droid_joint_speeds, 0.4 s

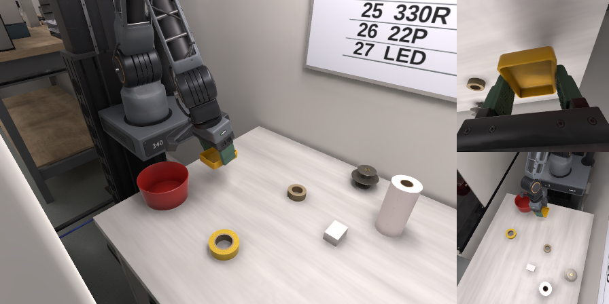R joints 9 18 124 23 42 -114, 422 -11 95, 1 26 -97, -100 5 0, 59. Torso joints 392. Camera 861 -391 483, -60 57 -56, 70 71 -3

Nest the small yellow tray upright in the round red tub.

[0.64, -0.13, 0.10, -0.10, 0.16, -0.48, 0.40, 0.000]
